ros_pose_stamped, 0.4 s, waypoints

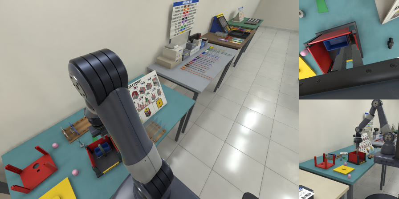R 423 -8 917, 4 0 -100, -20 -98 -1, 15. Base. Camera -6 92 1560, 47 -54 -70, -75 -66 0
pose: {position: {x: 0.4232, y: -0.0082, z: 0.9172}, orientation: {x: -0.995, y: 0.101, z: -0.019, w: 0.003}}
gripper: {position: 0.0152}
base: {forward: 0.0000, left: 0.0000, turn_left: 0.000}

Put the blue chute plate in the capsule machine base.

pose: {position: {x: 0.5630, y: 0.0329, z: 0.9061}, orientation: {x: -0.996, y: 0.057, z: -0.073, w: 0.005}}
gripper: {position: 0.0242}
base: {forward: 0.0001, left: -0.0003, turn_left: 0.000}
